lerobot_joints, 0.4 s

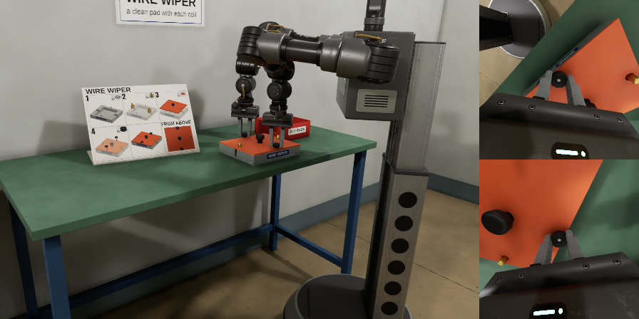R joints 102 22 -123 106 -60 4 -91, 499 -186 67, 0 0 -100, 99 -14 0, 27. L joints 97 -13 -110 108 -68 0 111, 355 -53 68, 0 0 -100, 99 -14 0, 28. Torso joints 783. Base. Camera 291 1439 481, 13 -94 -31, -99 -15 2
{"right_j1.pos": 102.2, "right_j2.pos": 22.0, "right_j3.pos": -123.0, "right_j4.pos": 105.7, "right_j5.pos": -60.0, "right_j6.pos": 3.6, "right_j7.pos": -90.5, "right_grip.pos": 25, "left_j1.pos": 97.0, "left_j2.pos": -12.7, "left_j3.pos": -109.8, "left_j4.pos": 107.7, "left_j5.pos": -67.9, "left_j6.pos": 0.2, "left_j7.pos": 111.1, "left_grip.pos": 25, "t1.pos": 782.7, "forward.pos": 0.0, "left.pos": 0.0, "turn_left.pos": 0.0}

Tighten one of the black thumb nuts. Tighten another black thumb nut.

{"right_j1.pos": 98.8, "right_j2.pos": 24.0, "right_j3.pos": -117.0, "right_j4.pos": 105.4, "right_j5.pos": -65.3, "right_j6.pos": 1.8, "right_j7.pos": -36.1, "right_grip.pos": 1, "left_j1.pos": 100.8, "left_j2.pos": -14.1, "left_j3.pos": -114.2, "left_j4.pos": 108.6, "left_j5.pos": -61.4, "left_j6.pos": 1.5, "left_j7.pos": 56.9, "left_grip.pos": 1, "t1.pos": 783.4, "forward.pos": -0.1, "left.pos": 0.0, "turn_left.pos": 0.0}
